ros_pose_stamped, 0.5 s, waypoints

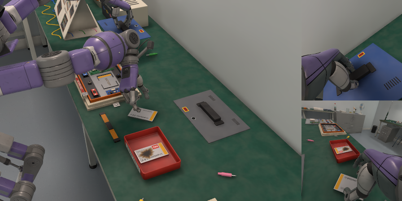R 651 -94 53, 39 -18 -90, -40 -92 1, 41, tips 15 9 118, 14 85 118, 6 43 74, -10 40 66. L 580 395 118, 0 0 -100, -94 -34 0, 21, tips 16 -27 124, 21 -63 126, 5 -63 125, -12 -62 121. Base. Camera 647 -1016 768, 3 80 -61, 100 -5 -2
right_pose: {position: {x: 0.6510, y: -0.0942, z: 0.0532}, orientation: {x: 0.956, y: -0.196, z: 0.212, w: 0.050}}
right_gripper: {position: 0.0405}
right_thumb: {thumb_x: 0.0148, thumb_y: 0.0086, thumb_z: 0.1175}
right_index: {index_x: 0.0145, index_y: 0.0850, index_z: 0.1184}
right_middle: {middle_x: 0.0062, middle_y: 0.0432, middle_z: 0.0740}
right_ring: {ring_x: -0.0098, ring_y: 0.0401, ring_z: 0.0659}
left_pose: {position: {x: 0.5801, y: 0.3951, z: 0.1178}, orientation: {x: 0.817, y: -0.576, z: -0.001, w: 0.000}}
left_gripper: {position: 0.0212}
left_thumb: {thumb_x: 0.0159, thumb_y: -0.0265, thumb_z: 0.1242}
left_index: {index_x: 0.0214, index_y: -0.0630, index_z: 0.1258}
left_middle: {middle_x: 0.0046, middle_y: -0.0625, middle_z: 0.1248}
left_ring: {ring_x: -0.0125, ring_y: -0.0622, ring_z: 0.1210}
base: {forward: 0.0000, left: 0.0000, turn_left: 0.000}

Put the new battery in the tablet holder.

right_pose: {position: {x: 0.6510, y: -0.0929, z: 0.0329}, orientation: {x: 0.956, y: -0.198, z: 0.212, w: 0.046}}
right_gripper: {position: 0.0408}
right_thumb: {thumb_x: 0.0147, thumb_y: 0.0086, thumb_z: 0.1175}
right_middle: {middle_x: 0.0062, middle_y: 0.0433, middle_z: 0.0737}
right_ring: {ring_x: -0.0098, ring_y: 0.0401, ring_z: 0.0660}
left_pose: {position: {x: 0.5800, y: 0.3943, z: 0.1185}, orientation: {x: 0.817, y: -0.576, z: -0.001, w: 0.000}}
left_gripper: {position: 0.0061}
left_thumb: {thumb_x: 0.0155, thumb_y: -0.0405, thumb_z: 0.1203}
left_index: {index_x: 0.0206, index_y: -0.0567, index_z: 0.1241}
left_middle: {middle_x: 0.0044, middle_y: -0.0567, middle_z: 0.1226}
left_ring: {ring_x: -0.0121, ring_y: -0.0608, ring_z: 0.1206}
base: {forward: -0.0002, left: -0.0001, turn_left: 0.000}
